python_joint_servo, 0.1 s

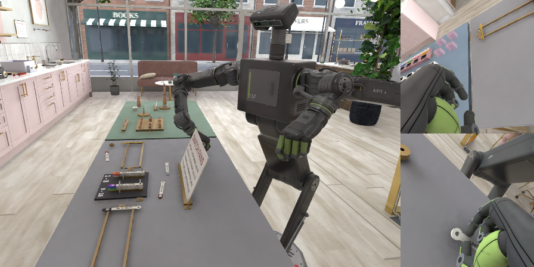R joints 54 70 -92 120 96 -76 -112, 203 -270 16, 1 0 -100, -92 39 -1, 1, tips 18 34 106, 18 57 107, 6 44 67, -10 41 60, -22 41 54. L joints 78 89 -69 119 81 -63 22, 429 371 266, 1 0 -100, -98 19 -1, 8, tips 17 -30 107, 18 -64 108, 7 -43 74, -10 -40 66, -22 -39 60. Torso joints 460. Base. Camera 1038 720 561, -61 -73 -32, -77 64 2
right.servo_j([0.934, 1.215, -1.606, 2.087, 1.680, -1.331, -1.963])
right.gripper.move(0.001)
right.move_thumb(0.018, 0.034, 0.106)
right.move_index(0.018, 0.057, 0.107)
right.move_middle(0.006, 0.044, 0.067)
right.move_ring(-0.010, 0.041, 0.060)
right.move_little(-0.022, 0.041, 0.054)
left.servo_j([1.366, 1.547, -1.211, 2.080, 1.407, -1.096, 0.381])
left.gripper.move(0.008)
left.move_thumb(0.017, -0.030, 0.107)
left.move_index(0.018, -0.064, 0.108)
left.move_middle(0.007, -0.043, 0.074)
left.move_ring(-0.010, -0.040, 0.066)
left.move_little(-0.022, -0.039, 0.060)
torso.move(0.460)
base.move(0.000, 0.000, 0.000)

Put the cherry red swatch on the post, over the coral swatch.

right.servo_j([0.964, 1.304, -1.561, 2.140, 1.755, -1.337, -1.912])
right.gripper.move(0.000)
right.move_thumb(0.018, 0.037, 0.105)
right.move_index(0.019, 0.054, 0.107)
right.move_ring(-0.010, 0.042, 0.060)
right.move_little(-0.020, 0.040, 0.055)
left.move_middle(0.007, -0.044, 0.073)
left.move_little(-0.021, -0.040, 0.059)
